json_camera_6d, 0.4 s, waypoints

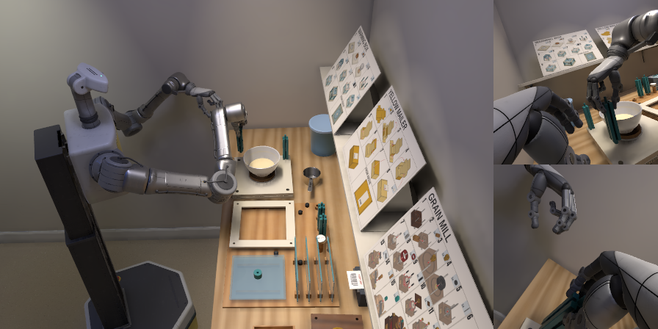R -37 -153 2137, 7 69 72, 8 -73 68, 21, tips 15 30 134, 26 67 136, 7 67 135, -11 47 60. L -158 -246 2222, 42 89 18, -87 33 38, 40, tips 14 -23 134, 26 -79 135, 7 -79 135, -11 -43 71. Base. Camera 1432, -6 -78 -63
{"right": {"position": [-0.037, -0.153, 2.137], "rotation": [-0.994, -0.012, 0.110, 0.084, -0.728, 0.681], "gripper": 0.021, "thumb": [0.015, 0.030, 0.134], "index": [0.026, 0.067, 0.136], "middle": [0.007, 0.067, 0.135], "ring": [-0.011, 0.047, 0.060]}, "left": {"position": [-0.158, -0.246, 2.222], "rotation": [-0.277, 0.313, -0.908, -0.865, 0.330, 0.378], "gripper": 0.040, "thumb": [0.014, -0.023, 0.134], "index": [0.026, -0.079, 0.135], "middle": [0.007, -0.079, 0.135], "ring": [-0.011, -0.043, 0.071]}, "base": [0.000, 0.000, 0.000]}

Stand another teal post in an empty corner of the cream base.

{"right": {"position": [-0.048, -0.130, 2.173], "rotation": [-0.998, 0.036, 0.055, 0.011, -0.732, 0.681], "gripper": 0.006, "thumb": [0.016, 0.052, 0.127], "index": [0.024, 0.056, 0.131], "middle": [0.007, 0.058, 0.131], "ring": [-0.011, 0.046, 0.060]}, "left": {"position": [-0.158, -0.246, 2.222], "rotation": [-0.277, 0.313, -0.908, -0.865, 0.330, 0.378], "gripper": 0.040, "thumb": [0.014, -0.023, 0.134], "index": [0.026, -0.079, 0.135], "middle": [0.007, -0.079, 0.135], "ring": [-0.011, -0.043, 0.071]}, "base": [0.000, 0.000, 0.000]}
